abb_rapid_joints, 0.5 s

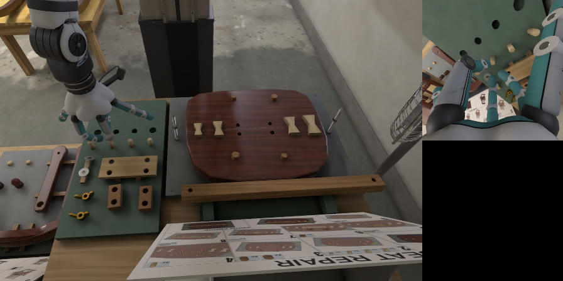R joints 21 50 108 1 23 -20, 517 -168 922, 0 1 -100, 100 -4 0, 23, tips 0 -20 146, 111 -36 131, 11 16 147, -12 16 147, -112 -37 129. Torso joints 867. Base. Camera 958 70 1435, -61 4 -79, 6 100 1
MoveAbsJ [20.5,49.7,107.7,1.2,22.6,-19.6], vmax, fine, tool0;
g_MoveTo 23.1;
Set_thumb [0.0,-19.7,146.3];
Set_index [111.3,-36.2,130.6];
Set_middle [11.5,15.7,146.5];
Set_ring [-11.5,15.6,146.7];
Set_little [-112.2,-36.6,129.3];
Set_torso [867.5];
Set_base [0.0,0.0,0.0];

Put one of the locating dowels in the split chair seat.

MoveAbsJ [20.5,51.5,107.0,0.7,21.3,-19.1], vmax, fine, tool0;
g_MoveTo 22.6;
Set_thumb [0.0,-19.5,146.2];
Set_index [113.3,-36.8,128.6];
Set_middle [11.5,15.9,146.5];
Set_ring [-11.9,16.0,147.0];
Set_little [-112.4,-36.7,129.1];
